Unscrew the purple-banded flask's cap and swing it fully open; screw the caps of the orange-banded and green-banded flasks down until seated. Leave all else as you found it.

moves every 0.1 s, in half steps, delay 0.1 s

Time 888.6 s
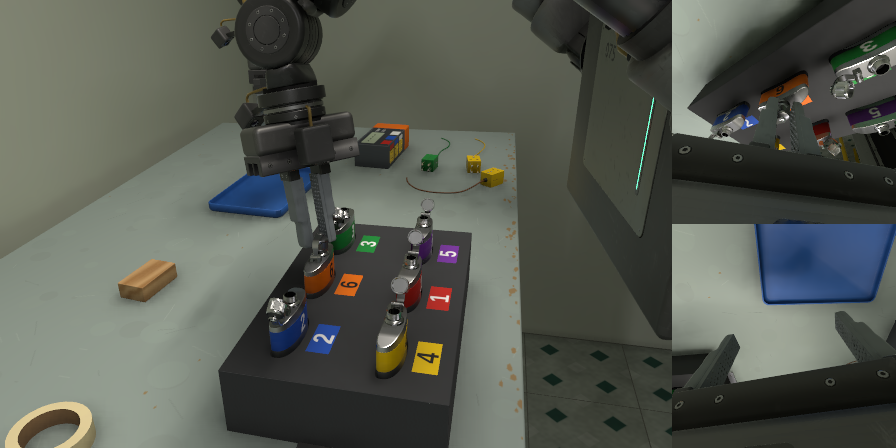C525 R475558479501600500514500599110e532475503 L493564388511597477591500540015e504470348

L508500499500628500500e545458521
L508500499500630500500e541456505
L508500497500624498510e533462492
L504500498500582498500
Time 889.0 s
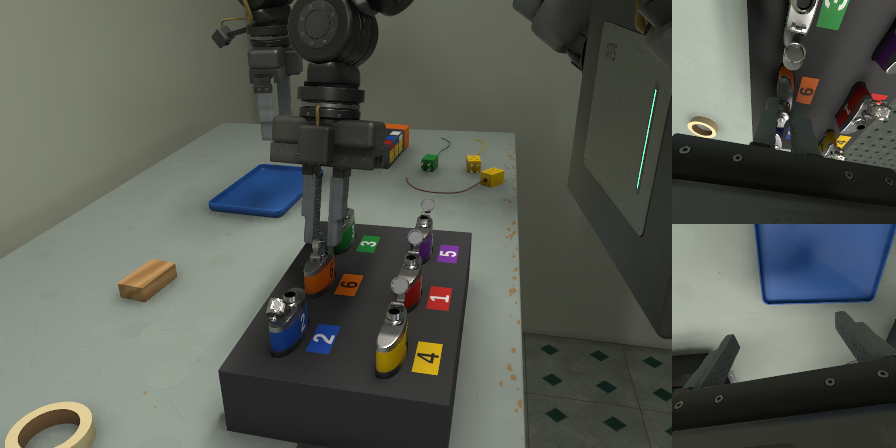C525 R475557479500600500514500599110e531475503 L494564388488597477590501456015e513462352

L502500498500528498505
L498500500500458500500
L496500502500406500500
L494500503500378500500e469536508
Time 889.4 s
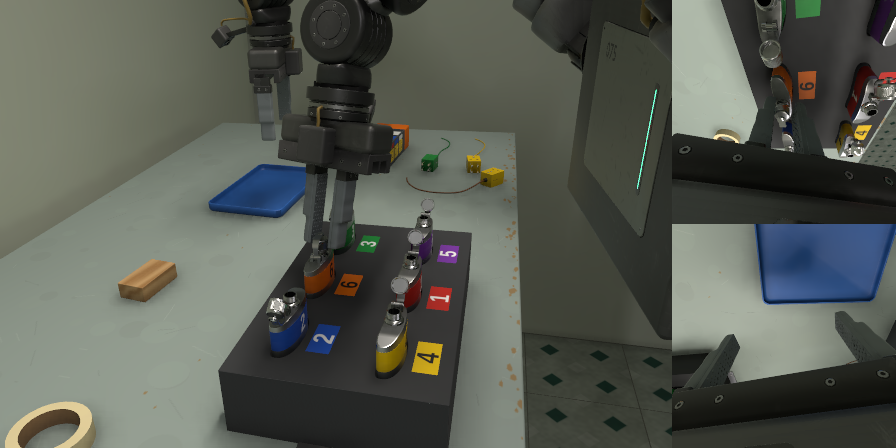C525 R475557479500600500514500599110e531475503 L494564388487597478587500451020e514460352

L492500501500372500500
L494500499500370500500
L496500496500378498496e458538467
L498502496500420498500
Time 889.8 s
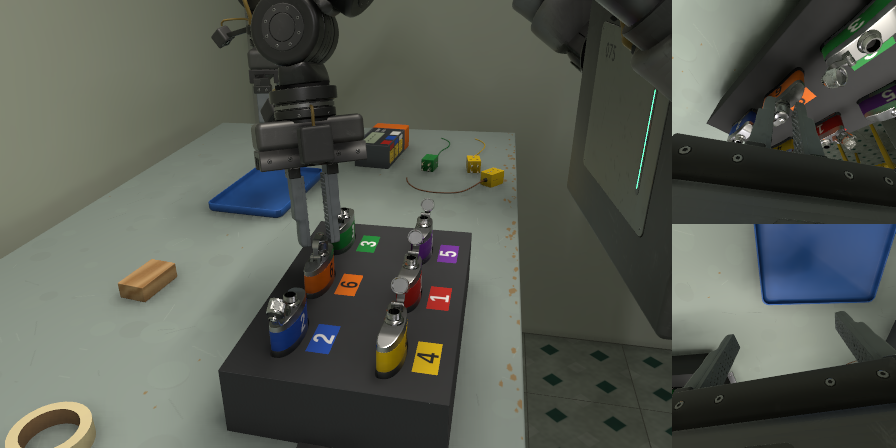C525 R475558479500600500514500599110e532475503 L493564388509597476593500536017e507467350

L500500500500474500495
L502500502500542502500
L504500504500596500500
L506500501500624500500e546460535
